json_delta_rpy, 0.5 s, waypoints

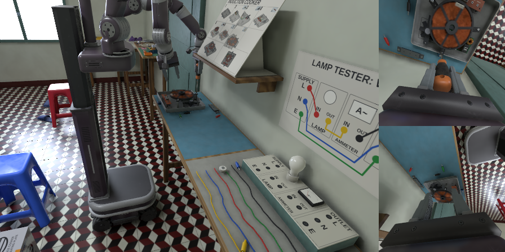R 311 -227 269, 30 33 -90, -95 18 -25, 48. L 555 53 210, 0 1 -100, -16 99 1, 33. Base. Camera 40 -1300 603, 29 82 -49, 95 -31 5

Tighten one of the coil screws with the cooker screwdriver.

{"right": {"position": {"x": 0.0, "y": 0.2, "z": 0.1}, "rotation": {"roll": 0.0, "pitch": 0.0, "yaw": -0.1}}, "left": {"position": {"x": -1.2, "y": -0.6, "z": -2.0}, "rotation": {"roll": -0.3, "pitch": 0.6, "yaw": -66.8}, "grip": 0.24}, "base": {"forward": 0.0, "left": -0.1, "turn_left": 0.0}}
